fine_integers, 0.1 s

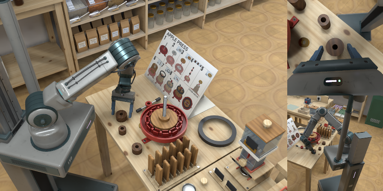R 266 308 807, 2 -50 -86, -100 -4 0, 80. Base. Camera 647 -653 1936, -19 69 -70, 97 26 0
26630,30775,80740,19684,-18875,5262,7957,0,0,0

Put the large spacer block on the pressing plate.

26637,30597,80405,19686,-18893,5257,7957,-18,0,-2
